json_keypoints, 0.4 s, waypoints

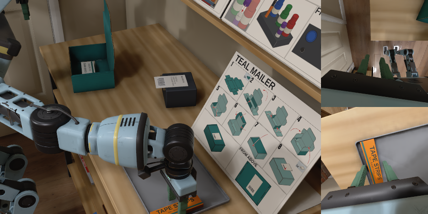R 460 -746 850, 0 0 -100, 3 100 0, 47. L 327 341 983, 1 -1 -100, -25 -97 0, 30. Base. Camera 108 -1347 1667, 37 72 -59, 89 -45 0
{"right": {"points": [459.8, -746.1, 970.0, 458.4, -779.5, 850.0, 460.6, -712.7, 850.0]}, "left": {"points": [326.8, 341.9, 1102.6, 321.1, 317.0, 982.7, 333.8, 365.4, 982.5]}, "base": [0.0, 0.0, 0.000]}

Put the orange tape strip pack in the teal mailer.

{"right": {"points": [459.8, -746.1, 962.5, 458.5, -779.6, 842.6, 460.7, -712.8, 842.5]}, "left": {"points": [326.1, 341.1, 1102.8, 320.8, 316.6, 982.8, 332.8, 365.3, 982.8]}, "base": [-0.2, -0.2, 0.000]}
